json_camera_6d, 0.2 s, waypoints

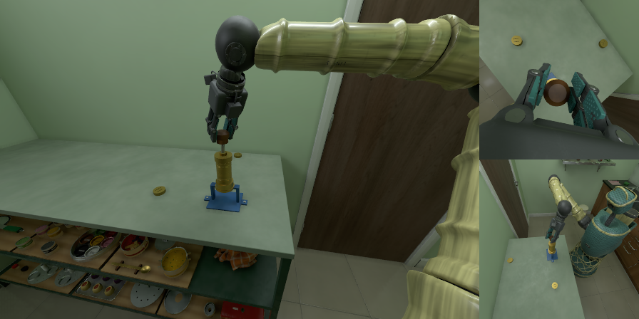R -58 -86 486, -24 56 79, 88 -22 43, 41. Base. Head -19 28. Camera 422, 0 -88 -47
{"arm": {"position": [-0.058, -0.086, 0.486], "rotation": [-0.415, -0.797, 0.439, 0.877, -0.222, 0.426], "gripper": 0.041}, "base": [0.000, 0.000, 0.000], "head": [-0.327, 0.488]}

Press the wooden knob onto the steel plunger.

{"arm": {"position": [-0.059, -0.077, 0.491], "rotation": [-0.415, -0.794, 0.444, 0.877, -0.220, 0.426], "gripper": 0.033}, "base": [0.000, 0.000, 0.000], "head": [-0.325, 0.488]}
